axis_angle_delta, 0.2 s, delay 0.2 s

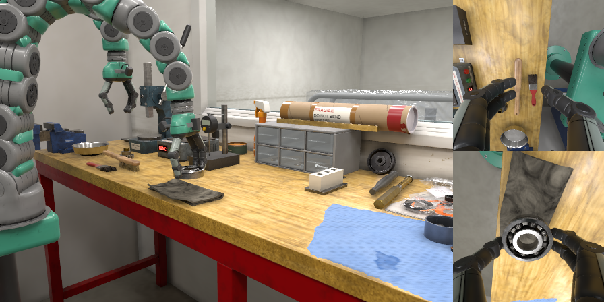R 425 -478 972, 3 -9 -100, 94 34 0, 72, tips 0 -47 145, 12 43 146, -12 42 146. L 407 -119 1115, 0 0 -100, -100 -2 0, 40, tips 0 29 146, 12 -28 147, -12 -28 147. Camera -130 -1280 1198, 64 75 -18, 76 -65 -1

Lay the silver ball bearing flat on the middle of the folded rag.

right position: -0.6 2.0 -3.5; rotation: 0.87 0.46 0.18 0.5; gripper: 5.7; thumb: 0.0 2.9 -0.5; index: 0.0 -2.4 -0.4; middle: 0.0 -2.3 -0.4
left position: 0.0 0.0 0.0; rotation: -0.70 -0.37 0.61 0.1; gripper: 4.0; thumb: 0.0 0.0 0.0; index: 0.0 0.0 0.0; middle: 0.0 -0.1 0.0
